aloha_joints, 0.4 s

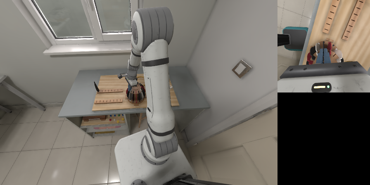R joints 4 25 120 18 38 64, 502 14 151, -2 20 -98, 99 13 0, 2. Torso joints 516. Base. Head -20 52. Camera -6 124 760, 58 -22 -78, -35 -94 0
[0.066, 0.441, 2.090, 0.318, 0.671, 1.119, 0.02, 0.516, 0.000, 0.000, 0.000, -0.355, 0.902]

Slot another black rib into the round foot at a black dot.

[0.064, 0.441, 2.086, 0.302, 0.676, 1.135, 0.08, 0.516, 0.000, 0.000, 0.000, -0.354, 0.902]
